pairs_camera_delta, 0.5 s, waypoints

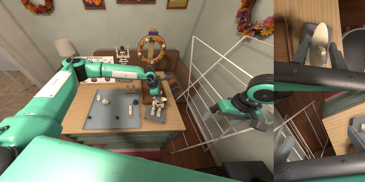R 380 135 421, 0 68 73, -98 -14 13, 110. L 162 47 636, 45 68 58, -25 72 -65, 41. Base. Head 11 47. Camera 746, 0 -68 -73

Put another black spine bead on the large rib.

R: rotation rx=+0.0 ry=+0.1 rz=+0.0 | L: position x=-49 y=-31 z=-26 rotation rx=-0.2 ry=-0.2 rz=-0.2 | base forward=+0 left=+0 turn_left=+0.0 | head pan=-0.1 tilt=+0.0
